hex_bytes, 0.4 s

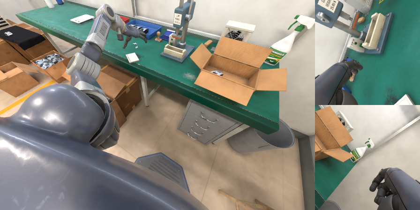R 526 267 87, 41 86 29, 29 -42 86, 28, tips 16 17 106, 16 76 108, 6 44 74, -10 40 66, -21 39 59. L -152 371 737, -7 93 36, -92 7 -38, 96, tips 15 30 112, 21 -123 113, 4 -123 114, -13 -124 110, -29 -120 90. Camera 480, 0 83 55, 100 0 0

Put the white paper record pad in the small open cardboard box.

800800800800800800B5B80080080080080080080080080080080080080080080073297F9C37907C180E000800800800800800800800800800800800800800800800
